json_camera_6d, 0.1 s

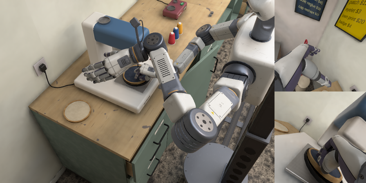R -5 -80 1523, -58 34 74, -74 -60 -30, 0, tips 21 44 81, 17 48 124, 6 44 74, -10 40 67, -22 39 59. L -146 -103 938, -75 0 66, 54 -58 61, 96, tips 15 12 123, 21 -106 124, 4 -106 125, -13 -107 122, -28 -104 102. Camera 1203, -4 -65 -76
{"right": {"position": [-0.005, -0.080, 1.523], "rotation": [-0.344, 0.722, -0.600, -0.736, -0.604, -0.305], "gripper": 0.000, "thumb": [0.021, 0.044, 0.081], "index": [0.017, 0.048, 0.124], "middle": [0.006, 0.044, 0.074], "ring": [-0.010, 0.040, 0.067], "little": [-0.022, 0.039, 0.059]}, "left": {"position": [-0.146, -0.103, 0.938], "rotation": [-0.387, -0.813, -0.435, 0.540, -0.582, 0.607], "gripper": 0.096, "thumb": [0.015, 0.012, 0.123], "index": [0.021, -0.106, 0.124], "middle": [0.004, -0.106, 0.125], "ring": [-0.013, -0.107, 0.122], "little": [-0.028, -0.104, 0.102]}}

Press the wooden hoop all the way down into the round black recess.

{"right": {"position": [-0.004, -0.072, 1.532], "rotation": [-0.342, 0.722, -0.601, -0.736, -0.604, -0.306], "gripper": 0.000, "thumb": [0.021, 0.044, 0.081], "index": [0.017, 0.048, 0.125], "middle": [0.006, 0.043, 0.075], "ring": [-0.010, 0.040, 0.067], "little": [-0.022, 0.039, 0.060]}, "left": {"position": [-0.145, -0.103, 0.937], "rotation": [-0.387, -0.813, -0.435, 0.541, -0.582, 0.607], "gripper": 0.096, "thumb": [0.015, 0.012, 0.123], "index": [0.021, -0.106, 0.124], "middle": [0.004, -0.106, 0.125], "ring": [-0.013, -0.107, 0.122], "little": [-0.028, -0.104, 0.102]}}
